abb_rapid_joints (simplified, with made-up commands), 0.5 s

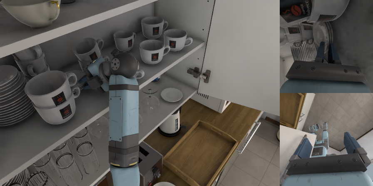R joints 149 30 -129 75 -43 101 -148, 591 -285 129, 0 0 -100, 0 -100 0, 94. L joints 157 59 -111 63 -132 102 -50, 472 772 323, 33 79 -52, -20 -48 -85, 14. Torso joints 389. Camera -68 591 714, 77 1 -64, -2 -100 -4
T_ROB_R: MoveAbsJ [148.5,30.2,-128.7,75.3,-43.5,101.2,-147.5], v10, fine, tool0;
T_ROB_R: g_MoveTo 94.0;
T_ROB_L: MoveAbsJ [156.9,58.5,-111.4,63.0,-131.8,101.5,-49.6], v10, fine, tool0;
T_ROB_L: g_MoveTo 14.2;
Set_torso [389.0];

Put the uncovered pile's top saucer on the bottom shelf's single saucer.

T_ROB_L: MoveAbsJ [156.7,58.4,-111.4,62.0,-131.9,100.8,-50.1], v20, fine, tool0;
